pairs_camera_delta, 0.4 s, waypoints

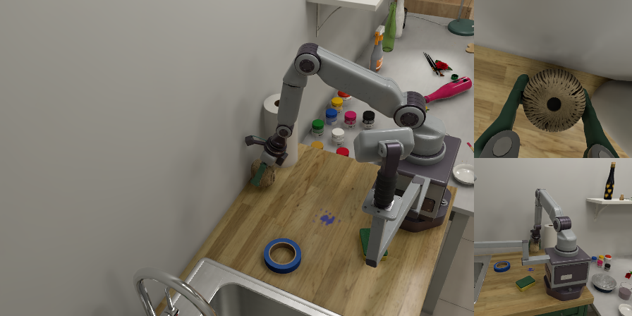R 83 49 1540, -27 64 72, 49 -55 68, 81. Camera 1128, -9 -73 -67

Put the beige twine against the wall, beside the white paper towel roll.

position x=-4 y=-1 z=+3 rotation rx=+0.0 ry=+0.0 rz=+0.1 grip=-10
